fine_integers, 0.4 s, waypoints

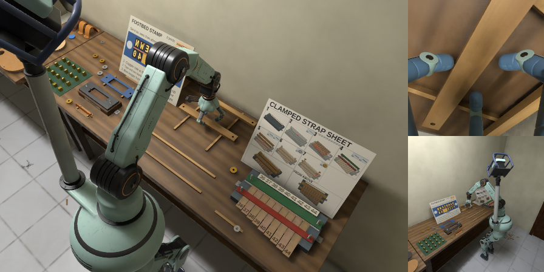R 509 64 853, 1 0 -100, 100 1 1, 58, tips 0 -37 138, 32 19 138, -32 18 139. Base. Camera -245 -525 1954, 48 39 -79, 63 -77 0
50886,6400,85315,22051,22286,129,5801,0,-3700,13848,3216,1861,13835,-3202,1828,13852,0,0,0

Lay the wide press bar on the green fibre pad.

50886,6400,83915,22040,22285,157,5748,0,-3636,13798,3192,1843,13827,-3226,1847,13861,0,8,0
